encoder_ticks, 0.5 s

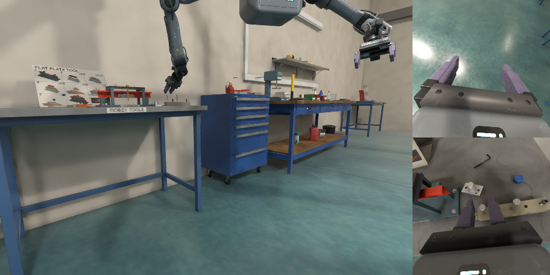R joints -13 76 -98 92 -35 -36 83, -300 -589 961, -70 -40 -59, -50 87 0, 31. L joints 17 58 -53 105 -19 -9 -141, 478 187 1028, 53 -58 -62, -80 -59 -12, 94. Torso joints 652. Base. Camera 1167 -605 869, -97 19 -16, 19 98 -1
1897,2915,938,3096,1650,1635,2991,31,2243,2703,1449,3240,1836,1950,446,94,652,0,0,2048

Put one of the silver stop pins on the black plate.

1891,2888,937,3053,1660,1649,2982,31,2243,2703,1449,3240,1836,1950,446,94,652,0,0,2048
